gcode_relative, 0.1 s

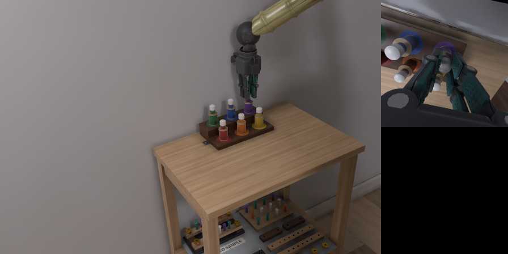R 858 -110 131, 1 0 -100, -23 -97 0, 18. Base. Camera -37 897 776, 68 -54 -50, -66 -75 -8

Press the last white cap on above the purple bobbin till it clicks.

G91 G1 X0.1 Y-0.1 Z3.0 A0.0 B0.0 C0.0 S8.0
